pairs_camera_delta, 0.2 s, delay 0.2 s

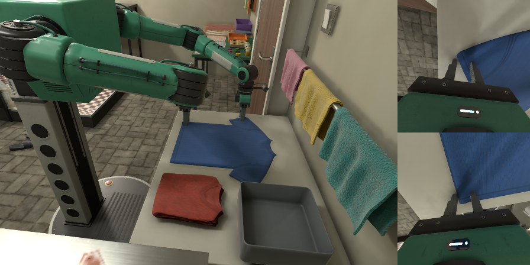R -56 -52 1090, -3 87 49, -11 49 -87, 32. L 208 -76 1138, -3 87 49, -10 49 -87, 32. Base. Camera 571, 3 -83 -55

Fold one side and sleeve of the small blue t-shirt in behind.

R: position x=-1 y=+5 z=-4 rotation rx=-0.4 ry=-0.1 rz=+0.0 grip=-9 | L: position x=+0 y=+5 z=-4 rotation rx=-0.1 ry=+0.0 rz=+0.1 grip=-9 | base forward=+0 left=+0 turn_left=+0.0
